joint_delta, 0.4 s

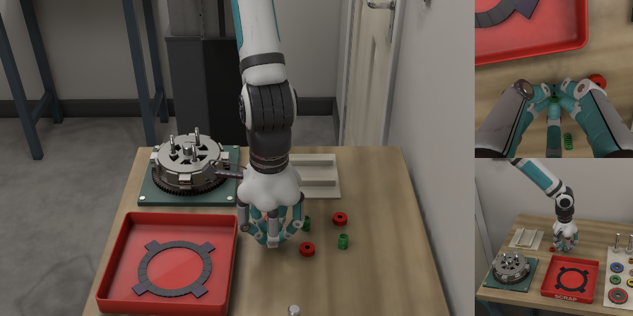R joints -14 62 76 0 41 -101, 673 152 883, 0 0 -100, -42 91 0, 13, tips 0 -13 147, 14 -4 146, 9 12 147, -8 12 147, -13 -4 147. Torso joints 816. Base. Camera 1372 173 1562, -80 -8 -59, -7 100 -5

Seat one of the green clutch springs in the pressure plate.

R506433567500501494487t500511493i486505491m490486490r510486490l514505492
